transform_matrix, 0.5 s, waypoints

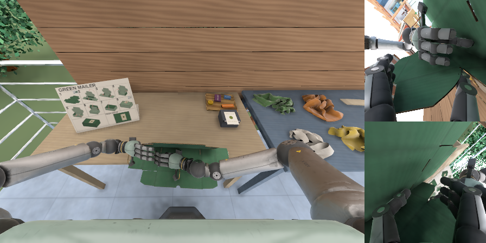R 438 113 822, 47 79 -40, -50 61 62, 63, tips 0 -41 145, 23 40 146, 0 40 146, -23 40 146. L 433 139 903, -6 -100 -2, 73 -3 -69, 126, tips 0 74 145, 23 -74 147, 0 -74 147, -23 -75 146. Base. Head 0 49. Camera 130 1 1463, 66 0 -75, 0 -100 0
right matrix: -0.732 -0.495 0.468 0.438 0.095 0.605 0.790 0.113 -0.674 0.623 -0.396 0.822; gripper: 0.063; thumb: 0.000 -0.041 0.145; index: 0.023 0.040 0.146; middle: 0.000 0.040 0.146; ring: -0.023 0.040 0.146
left matrix: -0.684 0.728 -0.058 0.433 0.053 -0.029 -0.998 0.139 -0.728 -0.685 -0.019 0.903; gripper: 0.126; thumb: 0.000 0.074 0.145; index: 0.023 -0.074 0.147; middle: 0.000 -0.074 0.147; ring: -0.023 -0.075 0.146
base: 0.000 0.000 0.000
head: -0.001 0.851

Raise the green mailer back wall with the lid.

right matrix: -0.743 -0.486 0.460 0.439 0.098 0.601 0.793 0.113 -0.662 0.634 -0.400 0.812; gripper: 0.083; thumb: 0.000 -0.060 0.144
left matrix: -0.875 0.472 -0.106 0.505 0.100 -0.037 -0.994 0.134 -0.473 -0.881 -0.015 0.934; gripper: 0.124; thumb: 0.000 0.068 0.148; ring: -0.023 -0.074 0.147
head: -0.002 0.852
